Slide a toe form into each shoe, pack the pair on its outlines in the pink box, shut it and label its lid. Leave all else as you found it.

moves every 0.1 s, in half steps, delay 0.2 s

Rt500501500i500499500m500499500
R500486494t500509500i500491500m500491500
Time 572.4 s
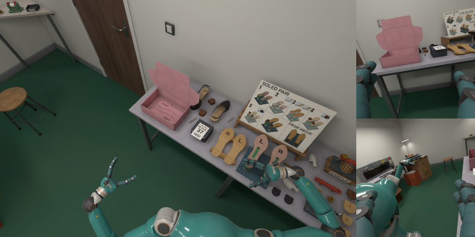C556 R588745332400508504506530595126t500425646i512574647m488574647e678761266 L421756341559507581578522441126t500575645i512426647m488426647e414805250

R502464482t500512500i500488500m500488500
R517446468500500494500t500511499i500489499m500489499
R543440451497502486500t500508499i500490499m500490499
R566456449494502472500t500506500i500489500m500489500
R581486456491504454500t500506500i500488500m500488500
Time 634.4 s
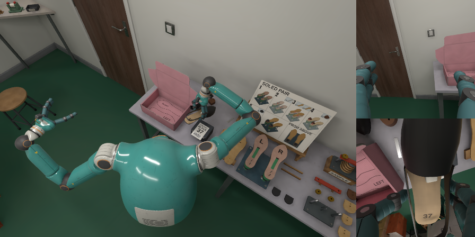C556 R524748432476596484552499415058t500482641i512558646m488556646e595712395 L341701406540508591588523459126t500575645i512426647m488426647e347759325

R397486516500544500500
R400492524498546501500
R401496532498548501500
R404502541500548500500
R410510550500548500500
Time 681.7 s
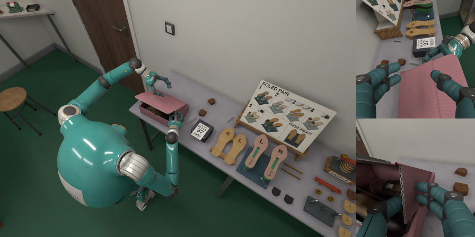C556 R495767439514532594599502485001t500491646i512509646m488508646e484785320 L477720453569568475444528422048t500533646i512468647m488468647e376724474

Rt500492499i500508500m500508500 Lt500498500i500503500m500502500
Rt500485499i500516500m500516500 Lm500501500
Rt500485499m500516500 Li500501500
Rt500490500
hold
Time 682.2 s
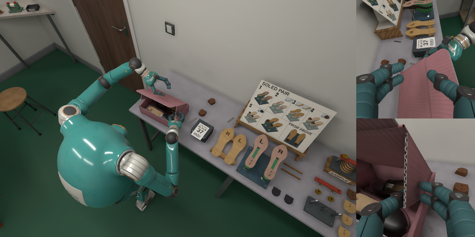C556 R495767439514532594599502485019t500481645i512518646m488516646e484785320 L477720453569568475444528422038t500528646i512473647m488472647e376724474

hold
hold
R498500494 L494500500494496502500
R493502488 L480500503486492503500
R489502476 L464500506477486502500
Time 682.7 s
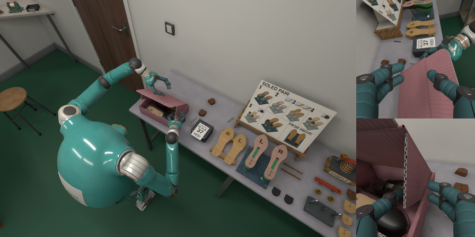C556 R495767439514532594599502485039t500472645i512527646m488528646e484785320 L477720453569568475444527422038t500528646i512473646m488473647e376724474

R483502468 L449500507470482501500e455536507
R482502460 L442500505467480502500
R488502453 L441502508463478504500
R503500447 L441502508463478504500
R525498443 L440502506463480504500
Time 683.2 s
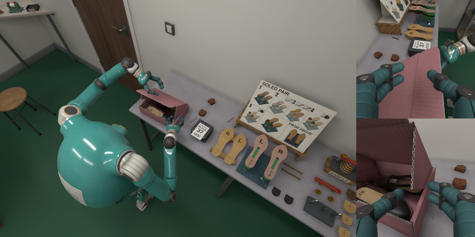C556 R492767431514532594599502485039t500472645i512527646m488528646e481785313 L465720454572562469457505410038t500528646i512473646m488473647e367730475

R545496444499500503500 L440500506463480504500
R558496450498500505500 L443502507463478504500
R565498479492500518500 L443502507465478503500
R570498525485500538500 L440502506465480503500
R570498559480502553500 L441502508463480504500
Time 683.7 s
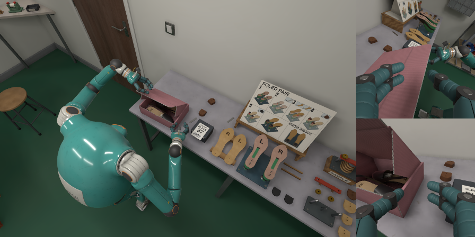C556 R502767417513534593599505485039t500472645i512527646m488528646e485776295 L449720455578552465477472407038t500528646i512473646m488473647e350739475

R566498571479502555500 L444502511463478504500
R563498574479502555500 L444502511463478504500e441532476
R561500575477502556500e559468612 L444502511464478501500
R550502579478500554500e544470618 L447504512464480501500
R537506589479500551500e531470623 L450504515463480504500
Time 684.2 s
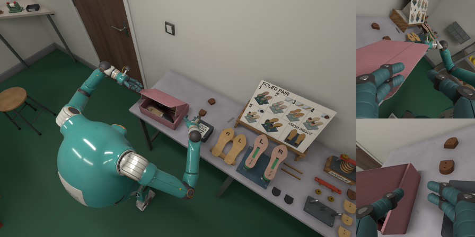C556 R519767433493552585586546479039t500472645i512527646m488528646e507766314 L433720458584542466496442419038t500528646i512473646m488473647e333746470

R525508593481502546500e518468624 L453502518463480504500
R516512597482502543500e507466624 L455504522463478504500
R513512594483502539500e499462620 L456504524465478503500
R512512587484502536500 L459504522467480502500
R510514580485502534500 L465506520468482502500
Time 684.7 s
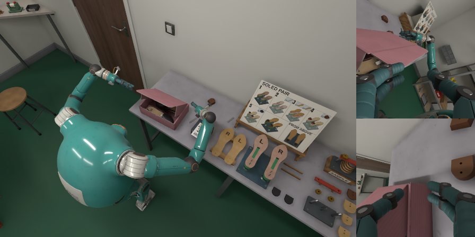C556 R526769458467558574558574467039t500472645i512527646m488528646e513758347 L420720462590532471511418444038t500528646i512473646m488473647e318752462

R503514569487502528500 L469506519473484502500
R500516560490504523500 L470508518475486503500
R492520552492504518500 L470512516473484502500
R478524543495502510500 L470524518469482503500
R467528530 L473540515471482503500
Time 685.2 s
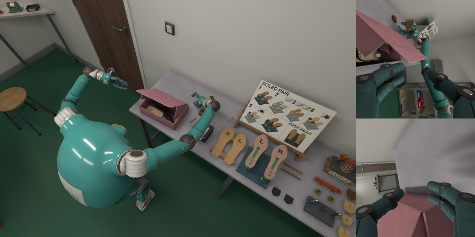C556 R526773477452556568536583457039t500472645i512527646m488528646e509743376 L411722468594527478520407470038t500528646i512473646m488473647e308756454

R466526517498502501500 L488552507479488502500
R470518505 L502556499489494500500
R477508496500500500500 L510558494
R483504489 L512554493
R487500490 L510542494
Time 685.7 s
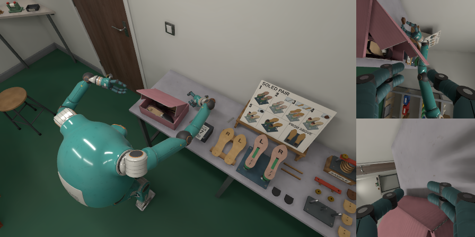C556 R517778482451555567533583455039t500472645i512527646m488528646e505743382 L407734470596524483523403491038t500528646i512473646m488473647e302762444

R491500493 L507530495
R494500496 L503514497
L502504499
hold
hold
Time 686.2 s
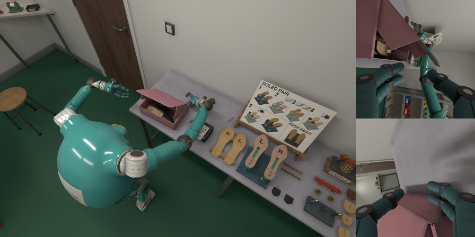C556 R515778480451555567533583455039t500472645i512527646m488528646e505748377 L409742468596524483523403491038t500528646i512473646m488473647e303767439

L513492501495498504500
L529482502492498507500
L542472503489498511500
L551468504486498514500
L553472499488498513500
L551482493491498510500
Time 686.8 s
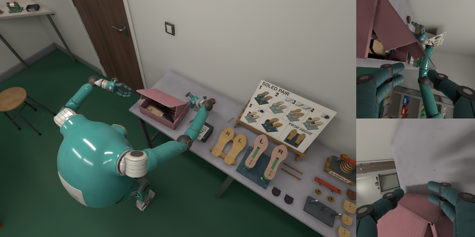C556 R515778480451555567533583455039t500472645i512527646m488528646e505748377 L414739469595528483527404496038t500528646i512473646m488473647e306763446

L546492486
L542500482e534504517
L540502480e534508510
L538504481
L536504482504500499500
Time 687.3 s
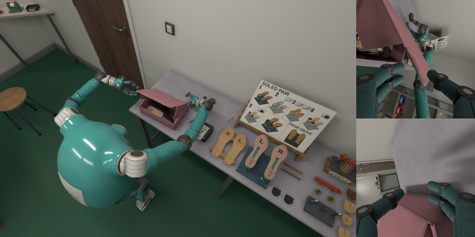C556 R515778480451555567533583455039t500472645i512527646m488528646e505749377 L428735467593533482534406503038t500528646i512473646m488473647e315757457

L532504483508502499500
L519502488518508497500
L505502496528510494500
L498504501533512491500
L498502501534512493500
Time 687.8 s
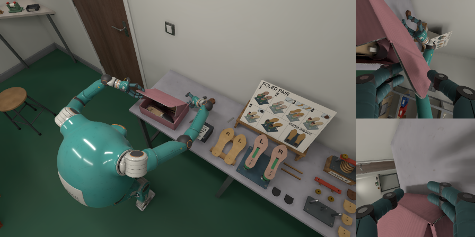C556 R515778480451555567533583455039t500472645i512527646m488528646e505748377 L437736463593533482533406496038t500528646i512473646m488473647e322758460

L500502500534512493500
L499504498533510491500
L497508497533508491500
L495512493534506489500
L496516491534504489500
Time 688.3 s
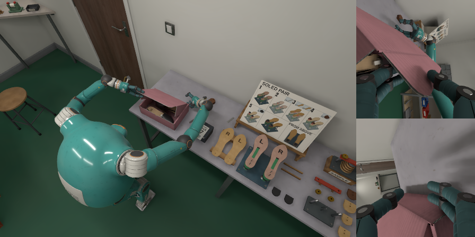C556 R515778480451555567533583455039t500472645i512527646m488528646e505748377 L436737463593533482525410464038t500528646i512473646m488473647e321758459

L496518491534502489500t500499499
L497518493534502489500
L498518494534502489500
L500520496536502488500
L500518496536500488500t500498500i500502500
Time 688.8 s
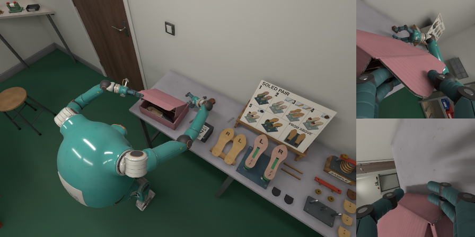C556 R515778480451555567533583455039t500472645i512527646m488528646e505748377 L435741461595529489515424437040t500529645i512472647m488473647e317762454

L500514496531500490500t500498500i500503499m500502500
L500512496523500493500t500495499i500506498m500505499
L501506497514500497500t500492499i500509498m500507499
L500502500t500493499m500505499
L501500502t500495499i500508498m500502499
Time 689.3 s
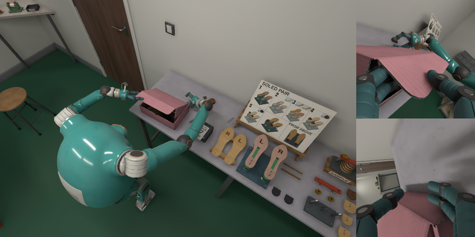C556 R515778480451555567533583455039t500472645i512527646m488528646e505748377 L435745460597522495509443418038t500527645i512470647m488474646e313766448

Lt500497499i500507498m500498500
L501500502504500499500t500499500i500506499m500497501
L500506500510500498500i500505499m500497501
Rm500500501 L499512498516498496500t500499500m500497500
L499518496523498493500t500499500m500498500
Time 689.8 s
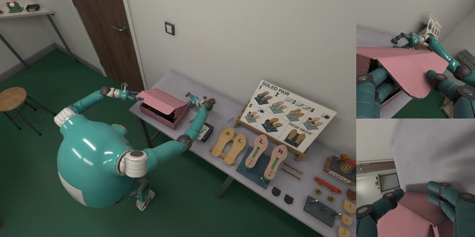C556 R515778480451555567533583456039t500472645i512527646m488528646e505748377 L435745460598522496508445417036t500527645i512470647m488477646e313766448

L499522496527498492500i500504499
L502522499531496490500
L504522500534494489500t500498500i500505499
L505522502536494488500t500497500i500505499m500501500
L506520504536492488500t500496500i500506499m500503500
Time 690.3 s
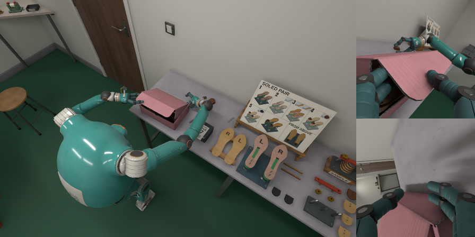C556 R515778480451555567533583456039t500472645i512527646m488528647e505748377 L435750459599515502507463407038t500528645i512471647m488475646e310769443

Rm500499499 L507520508537492486500
L507518508535490486500t500497500m500501500
L507516508530492488500i500505499
L507512506522494491500t500498499m500499500
L504506505513494495500i500504499
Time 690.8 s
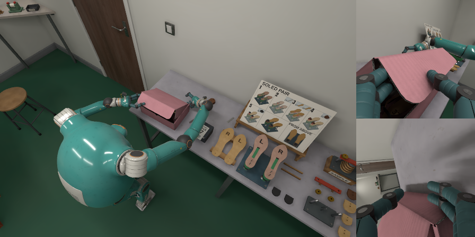C556 R515778480451555567533583456039t500472645i512527646m488528646e505748377 L436755460599502510511492401036t500528645i512471647m488477646e308772437

L503502503t500498500
Lm500499500
hold
L501500502501500502500
Rm500500501 L499496498491500505500i500503500
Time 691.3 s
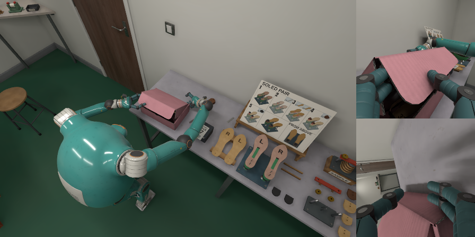C556 R515778480450555567533583456039t500472645i512527646m488528646e505748377 L436756461599498512512499401037t500528645i512472647m488476646e308773436

L497490497479502508500
L494484496466504511500t500498500
L492482497456504515500
L491480499452502514500
L488478502451502512500t500498500i500501500m500498501
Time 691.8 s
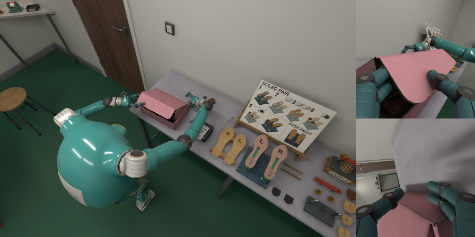C556 R515778480450555567533583456039t500472645i512527646m488528647e505748377 L435753460599506509510481402037t500529646i512473647m488476646e309773436

L484476508450500511500m500500501
L477478513452500510500
L462484519464500507500
R500500500m500500499 L447492523480500503500m500499500e457476495
L435494527497502503500t500501500i500499500m500498500e447472486
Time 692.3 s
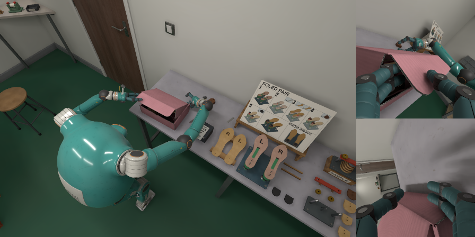C556 R515778480450555567533583456039t500472645i512527646m488528647e505748377 L431748462598518502513441420035t500527646i512474647m488475647e311772440

L437492526508508503500
L462490517510508503500
hold
hold
L499492503510506503500t500501500i500499500m500499500
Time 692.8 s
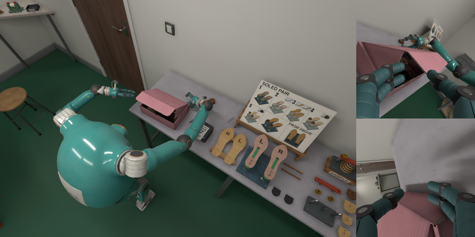C556 R515778480451555567533583456039t500472645i512527646m488528646e505748377 L417746467598521498511441420037t500528646i512473647m488474647e299765438

L498482507519514505500t500508500i500492500m500491500
L498472511531522509500
Rm500501500 L499466513537528512500
Rm500501501 L499462515541530512500
L501462514541530512500
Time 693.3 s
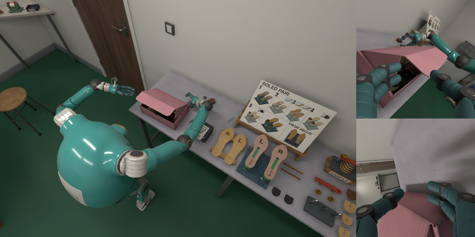C556 R515778480451555567533583456039t500472645i512527646m488528646e505748377 L417742469596527490504456410051t500534646i512467647m488467647e301760444

Rm500500501 L507466508541530512500
L518468502541530512500
L538474492541530512500
L559478479541528512500
L576484469541528512500
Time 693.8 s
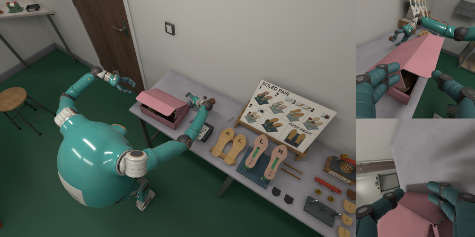C556 R515778480451555567533583455039t500472645i512527646m488528647e505748377 L419733470587545478480491403053t500536646i512466647m488465647e308748459

L586486462541528512500
Rm500499499 L595488457539528513500
L598490454534524510500
L596498454524516506500
L593504458513508501500
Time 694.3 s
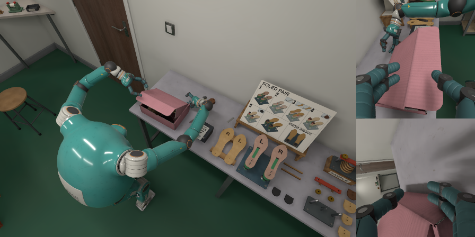C556 R515778480451555567533583455039t500472645i512527646m488528647e505748377 L442729461574563476454522414053t500536646i512466647m488465647e333735474

L591508458504504500500
Rm500501500 L587510460
L573510467
L553506475
L527502487
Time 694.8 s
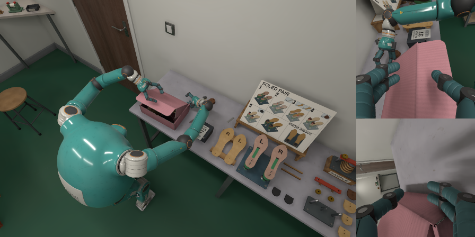C556 R515778480451555567533583455039t500472645i512527646m488528646e505748377 L466731450570567477447527419053t500536646i512466647m488465647e360731476

hold
L500500500
hold
L500502500
L499510496502500499500
L498518488
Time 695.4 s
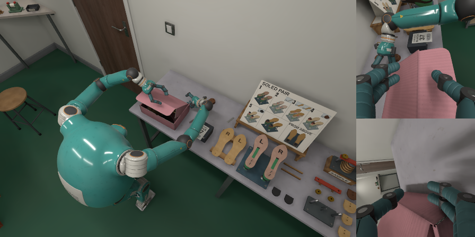C556 R515778480451555567533583456039t500472645i512527646m488528646e505748377 L472732448571567477448527419053t500536646i512466647m488465647e367730475

Rm500501500 L495528482
Rm500501501 L495536481502500499500
L495538482501500497500e493532492
L497532486503500497500e493530492
L496532491505500496500
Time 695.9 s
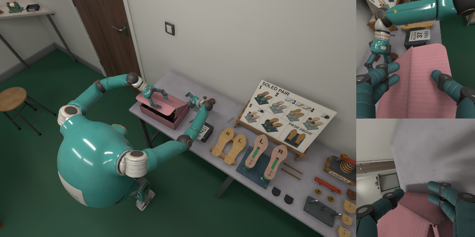C556 R515778480451555567533583456039t500472645i512527646m488529647e505748377 L471739444571567478448529420053t500536646i512466647m488465647e366734474

L498530494505500496500
Rm500499499 L500530500506500498500
L501528504509500495500
L505528507510500494500
L505528509510500494500
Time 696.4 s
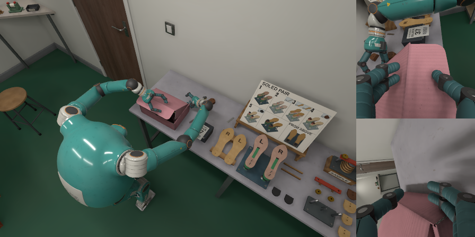C556 R515778480451555567533583456039t500472645i512527646m488528647e505748377 L470746443573565481449534421054t500537646i512466647m488465647e363740473

L506522510510500494500
L505516509510500494500t500498499
L503510507t500497499
L502506506t500496499
Rm500500501 Lt500495500
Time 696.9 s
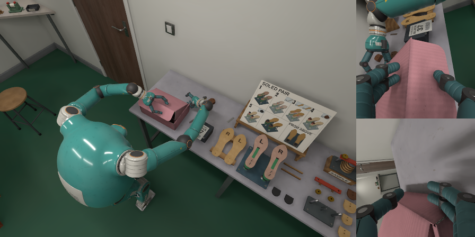C556 R515778480451555567533583456039t500472645i512527646m488528646e505748377 L471752444577563486451543424057t500539646i512466647m488465647e361744472

Lt500494500
L502502506502498499500
L505506507504498499500
L507510508507498495500t500494500
L511512511509496495500t500494500
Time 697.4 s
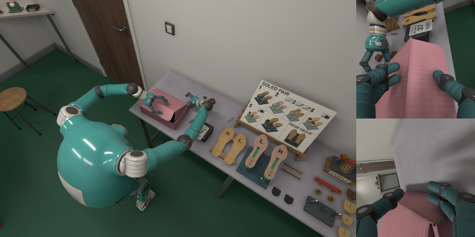C556 R515778480450555567533583456039t500472645i512527646m488528647e505748377 L471752444577562486451543424056t500538646i512466647m488465647e360744472

L511512513510496494500t500494499
Rm500500499 L513510516510498494500t500494499
L514508518510498494500
L514506520510498492500
L514504520508500493500
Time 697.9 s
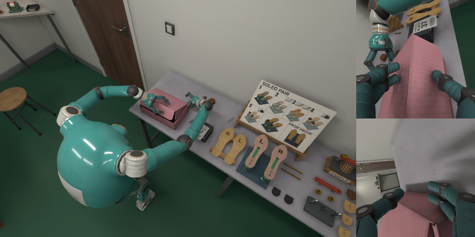C556 R515778480450555567533583456039t500472645i512527646m488528647e505748378 L473755447579560492454551427053t500536645i512466647m488465647e360746471

L512502519507500495500
L510500515507498497500
Lt500497500
hold
hold
